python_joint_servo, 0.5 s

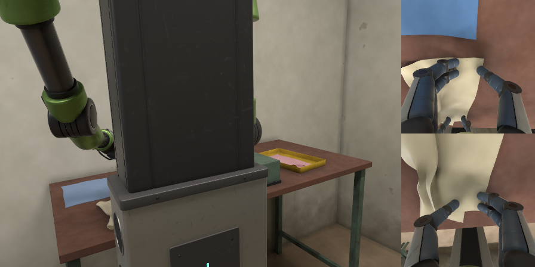R joints -27 -7 90 38 -69 105, 370 -4 17, 0 -1 -100, 5 -100 1, 32, tips 0 -25 145, 12 24 146, -12 24 146. L joints -21 26 47 41 -65 93, 561 -33 17, 0 1 -100, -4 -100 -1, 31, tips 0 24 145, 12 -24 146, -12 -24 146. Torso joints 804. Base. Camera -555 184 474, 88 -43 -20, -44 -90 -4
right.servo_j([-0.470, -0.122, 1.576, 0.664, -1.212, 1.831])
right.gripper.move(0.032)
right.move_thumb(0.000, -0.025, 0.145)
right.move_index(0.012, 0.024, 0.146)
right.move_middle(-0.012, 0.024, 0.146)
left.servo_j([-0.369, 0.459, 0.819, 0.720, -1.134, 1.631])
left.gripper.move(0.031)
left.move_thumb(0.000, 0.024, 0.145)
left.move_index(0.012, -0.024, 0.146)
left.move_middle(-0.012, -0.024, 0.146)
torso.move(0.804)
base.move(0.000, 0.000, 0.000)

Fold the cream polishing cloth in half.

right.servo_j([-0.457, -0.128, 1.575, 0.666, -1.215, 1.815])
right.gripper.move(0.014)
right.move_thumb(0.000, -0.015, 0.143)
right.move_index(0.012, 0.018, 0.145)
right.move_middle(-0.012, 0.016, 0.145)
left.servo_j([-0.379, 0.468, 0.802, 0.723, -1.122, 1.632])
left.gripper.move(0.012)
left.move_thumb(0.000, 0.014, 0.143)
left.move_index(0.012, -0.015, 0.145)
left.move_middle(-0.012, -0.014, 0.145)
